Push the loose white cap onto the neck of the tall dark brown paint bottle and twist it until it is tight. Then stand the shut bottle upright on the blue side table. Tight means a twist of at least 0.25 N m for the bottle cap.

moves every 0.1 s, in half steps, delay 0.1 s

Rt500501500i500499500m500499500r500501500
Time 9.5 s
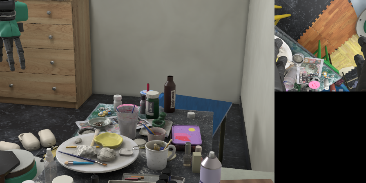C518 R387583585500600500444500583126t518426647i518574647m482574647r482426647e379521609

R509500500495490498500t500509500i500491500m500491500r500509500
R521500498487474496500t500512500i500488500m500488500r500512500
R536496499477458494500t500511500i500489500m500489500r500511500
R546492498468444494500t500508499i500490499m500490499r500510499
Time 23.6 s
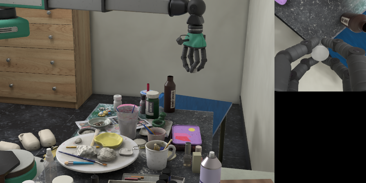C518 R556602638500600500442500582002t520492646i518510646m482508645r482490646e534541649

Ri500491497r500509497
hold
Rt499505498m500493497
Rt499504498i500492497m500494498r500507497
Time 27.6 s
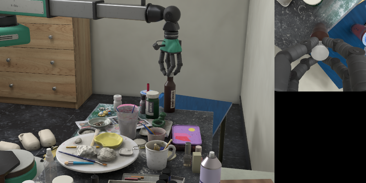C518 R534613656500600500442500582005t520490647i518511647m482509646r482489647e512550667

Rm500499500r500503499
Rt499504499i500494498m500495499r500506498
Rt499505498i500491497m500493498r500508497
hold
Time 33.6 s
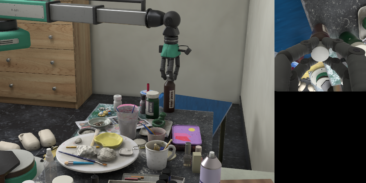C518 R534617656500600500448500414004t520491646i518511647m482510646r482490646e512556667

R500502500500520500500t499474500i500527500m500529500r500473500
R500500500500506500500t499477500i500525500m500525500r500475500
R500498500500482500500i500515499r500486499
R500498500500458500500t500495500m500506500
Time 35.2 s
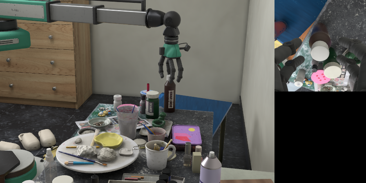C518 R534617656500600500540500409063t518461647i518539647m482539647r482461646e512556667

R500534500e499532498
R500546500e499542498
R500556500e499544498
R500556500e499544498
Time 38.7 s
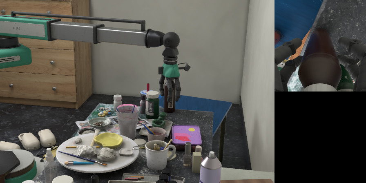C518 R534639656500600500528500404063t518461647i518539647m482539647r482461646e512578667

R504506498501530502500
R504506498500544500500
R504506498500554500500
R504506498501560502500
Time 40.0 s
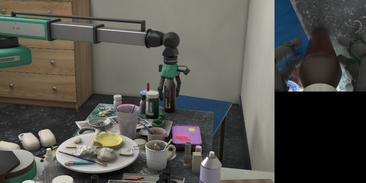C518 R534639656500600500450500413063t518461647i518539647m482539647r482461646e512578666

R502508499
hold
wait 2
R504508498501516502500
R504508498501532502500
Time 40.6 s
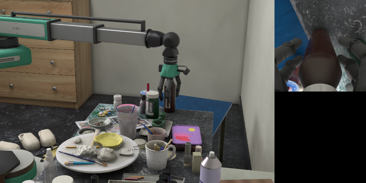C518 R534639656500600500450500413063t518461647i518539647m482539647r482461646e512578666

R504508498500546500500
R504508498500552500500
R504508498501536502500
hold
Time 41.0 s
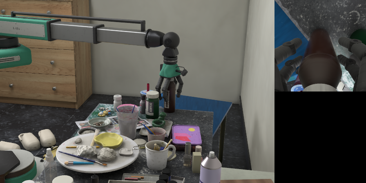C518 R534639656500600500427500432063t518461647i518539647m482539647r482461646e512578666

hold
R504506498
R504500498e498492501
R504488498e498482501
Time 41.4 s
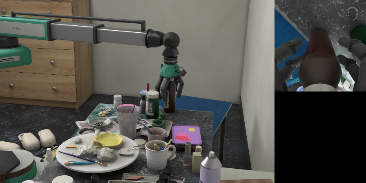C518 R534639656500600500424500435063t518461647i518539647m482539647r482461646e513578666

R502482499e500478500
R500484500500502500500e500484500
hold
hold
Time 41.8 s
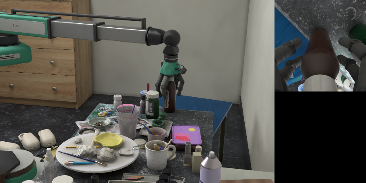C518 R535636656500600500423500436063t518461647i518539647m482539647r482461646e512575666

hold
R498500501496498493500
R498498501492492484500
R497496504487486480500
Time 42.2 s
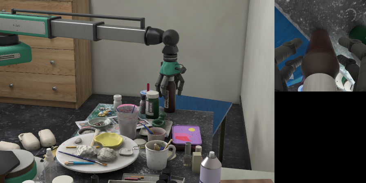C518 R535636656503600498424501435063t518461647i518539647m482539647r482461646e511575667

R497494504484480477500
R495490503482476478500
R496488500481474481500
R496486502481474481500
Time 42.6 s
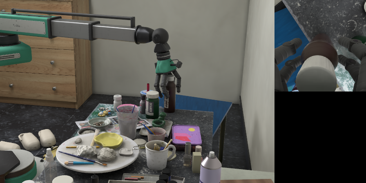C518 R534634656520597488436504424063t518461647i518539647m482539647r482461646e501575673

R496482502480478479500
R496476502479484477500
R495470503479490473500
R495464503480494470500
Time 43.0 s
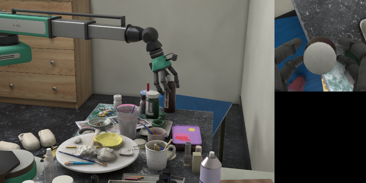C518 R534630656538590478448501414063t518461647i518539647m482539647r482461646e490575680

R495458503479498468500
R496454502481500467500
R496450502483500468500
R496450502482500471500
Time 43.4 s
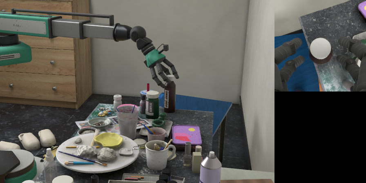C518 R534620656558574466450500414063t518461647i518539647m482539647r482461646e477575687

R496454502484500474500
R498462501489500479500
R500474500493500486500
R500486500496500493500
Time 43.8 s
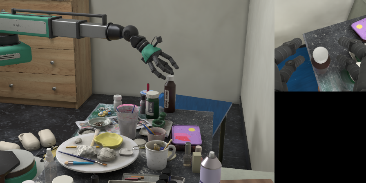C518 R534611656570559459450500414063t518461647i518539647m482539647r482461646e468575691

hold
hold
hold
R498504501
R498516501e501516502
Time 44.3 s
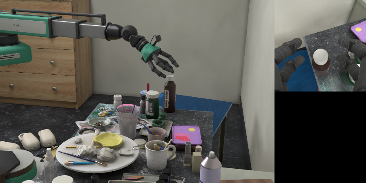C518 R534610656571557459450500414063t518461647i518539647m482539647r482461646e467575692

R500532500e501532502
R502546499e503540501
R500554500e504544500
R500554500e504544500
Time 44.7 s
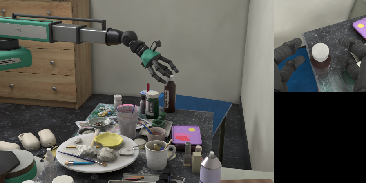C518 R534617656571557459450500414063t518461647i518539647m482539647r482461646e467581692

R500552500e503544501
R500550500e503542501
R500550500e501544502
R500544500e499544503
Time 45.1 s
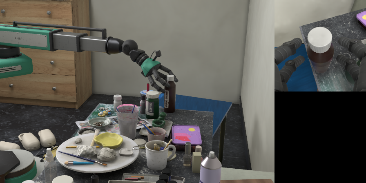C518 R534628656570558459450500414063t518461647i518539647m482539647r482461646e468591692

R500530500e496538505
hold
hold
Rt500501500i500499500m500499500r500501501
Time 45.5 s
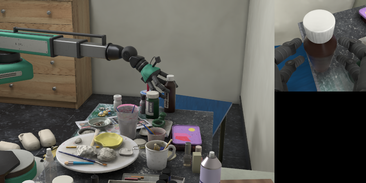C518 R534633656571557459450500414063t518461647i518539647m482539647r482461646e467598692

Rt500509500i500491500m500491500r500509501
Rt500512500i500488500m500488500r500512500
Rt500512500i500488500m500488500r500512500
Rt500504500i500492500
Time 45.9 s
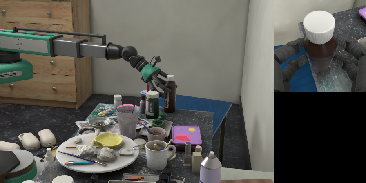C518 R534633656571557459450500414045t518470647i518531647m482531647r482469647e467598692

Rt500504499i500494499m500494499r500506499
Rt500510497i500487496m500486496r500513496
Rt500515495i500480493m500479493r500520493
hold
R500500500
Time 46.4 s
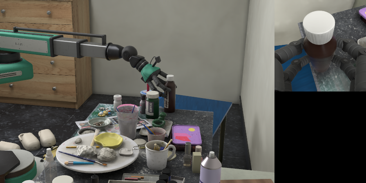C518 R534633656571557459450500414039t518473646i518528646m482527646r482473646e467598692

Rm500481494
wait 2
R500498500
R500488500e499490503
R500472500e501474502
R500462500e501464502
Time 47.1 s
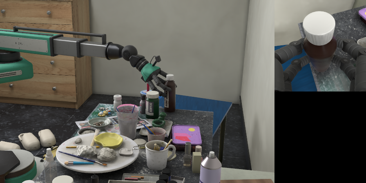C518 R534631656571557459450500414038t519473646i518527646m482527646r482474646e467597692

R498464501e499466503
R498476501e499480503
R500492500e501494502
Re501502502
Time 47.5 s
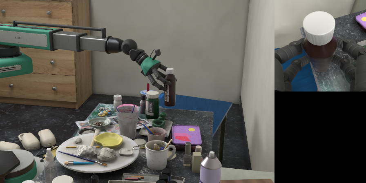C518 R534625656571557459450500414038t519473646i518527646m482527646r482474646e467590692

hold
hold
R508498525500496500500
R519498553500492500500
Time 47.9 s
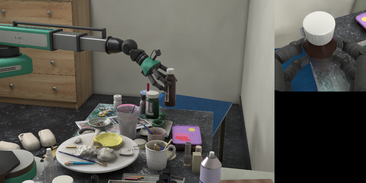C518 R534625657571557459450500413038t519473646i518527646m482527646r482474646e467590692

R527500578500488500500
R533500589500486500500
R537500598500484500500
R537500598500482500500
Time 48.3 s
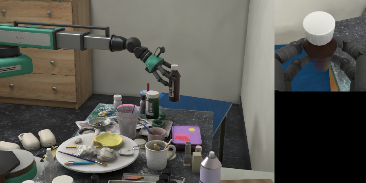C518 R541625675575557466458500409038t519473646i518527646m482527646r482474646e471590703

R537500596500482500500
R537502596500484500500
R536502599501484502500
R536502599501484502500
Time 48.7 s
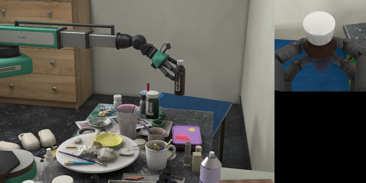C518 R549626697578558475470500405038t519473646i518527646m482527646r482474646e476590716

R537502596501484502500
R537502596501484502500
R537502596501484502500
R536502594501484502500
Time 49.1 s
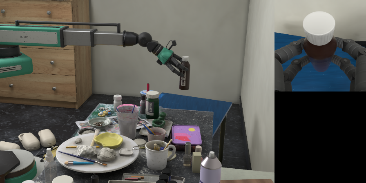C518 R558627718580559485482500402038t519473646i518527646m482527646r482474646e483590730

R535502588501486502500
R530502579501486502500
R522502559501490502500
R513500538500494500500
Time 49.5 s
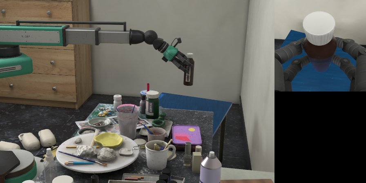C518 R565627737580560493492500400038t519473646i518527646m482527646r482473646e490590742

R506498520
R501498506502498499500
R500500500
hold
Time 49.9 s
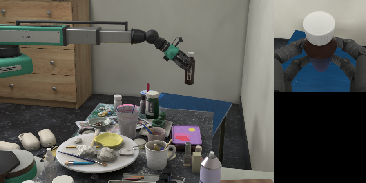C518 R566627741580560495494500400038t519473646i518527646m482527646r482474646e492590745

hold
R500506500e498508501
R500516500e498518501
R500530500e498530501
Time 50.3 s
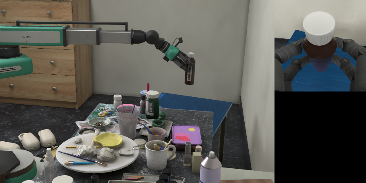C518 R566628741580560495494500400038t519473646i518527646m482527646r482474646e492591745

R497540499e500538500
R497550499e503544501
R500554500e504544500
R500554500e505544502
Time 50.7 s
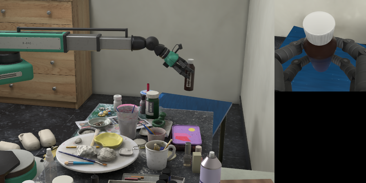C518 R566638741579561495494500400038t519473646i518527646m482527646r482474646e492599745

R500552500e503544501
R498548501e500542500
R500550500e501542502
R500548500e500544500
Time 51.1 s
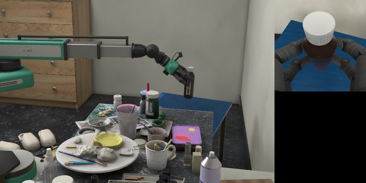C518 R566648741579561495494500400038t519473646i518527646m482527646r482474646e493609745

R500550500e500544500
R498550501e500544500
R498548501e500544500
R500548500e500544500
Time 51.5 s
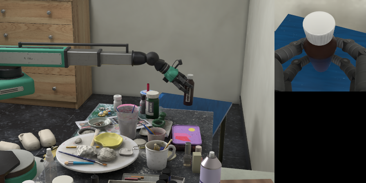C518 R566658741579561495494500400038t519473646i518527646m482527646r482474646e493619745

R499548498e500544500
R499546498e498544501
R498538501e496544500
R500526500e496532502
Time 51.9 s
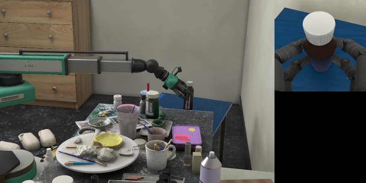C518 R566668741579561495494500400038t519473646i518527646m482527646r482474646e493629745

hold
hold
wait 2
R503508501t500508498i500489497m500488497r500511497
Rt500501500i500498500m500498500r500502500
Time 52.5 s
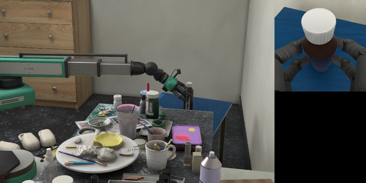C518 R566669741580559495494500400038t519473646i518527646m482527646r482474645e492633745

Rt500499500i500501500m500501500r500499500
Rt500497500i500502500m500502500r500498500
Rt500496500i500503500m500503500r500497500
Rt500493500i500506500m500506500r500494500
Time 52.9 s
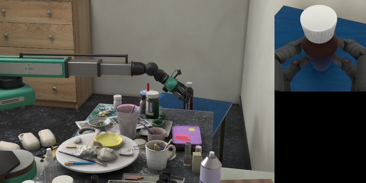C518 R566670741580560495494500400043t519471646i518530646m482530646r482471646e492633745

R500500500i500506500m500507500r500493500
Rt499496500m500505501r500495501
Rr500497501
hold
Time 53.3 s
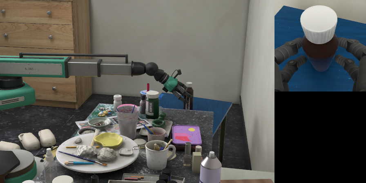C518 R566670741580560495494500400054t519465646i518535646m482536646r482465646e492633745

R491500500t500493500i500507500m500506500r500493500
R470496502498500496500t500487500i500513500m500512500r500488500
R445490504499500494500m500511500
R425486503500500491500i500507500
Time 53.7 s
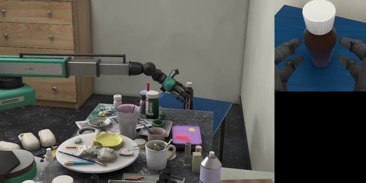C518 R562669741581559495494500400071t518456646i518543646m482543647r482457647e489633746

R416486503500500491500r500497500
R419486504500500491500
R432488504501500493500
R450492504499500494500
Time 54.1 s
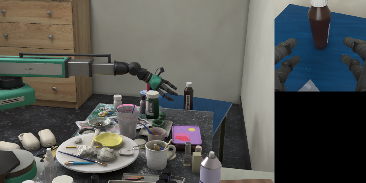C518 R544666742584553495494500400080t518452646i518547646m482548647r482453647e470633747

R470496502
R488498502
hold
hold
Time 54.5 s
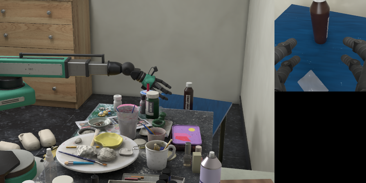C518 R539665742586551495494500400080t518452646i518547646m482548647r482453647e461633747

hold
hold
hold
hold
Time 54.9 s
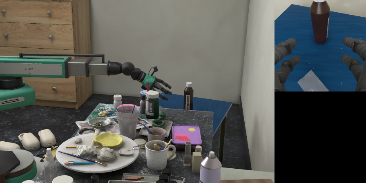C518 R539665742586551495494500400080t518452646i518547646m482548647r482453647e461633747

hold
hold
hold
hold
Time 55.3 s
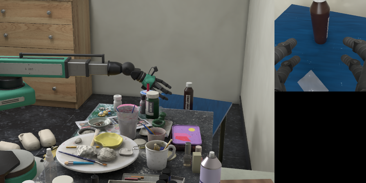C518 R539665742586551495494500400080t518452646i518547646m482548647r482453647e461633747

done
